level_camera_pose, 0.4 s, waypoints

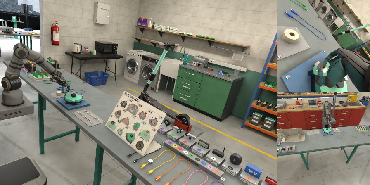R -558 692 1625, 1 100 -1, 49 0 87, 12, tips 15 21 91, 15 54 92, 6 38 53. Base. Camera 773, 5 34 94, 99 -15 0
R361673656501600499549500587012t500500500i500500500m500500500 B500500500

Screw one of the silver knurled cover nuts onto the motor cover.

R360675656501600499549500587000t501507497i501491496
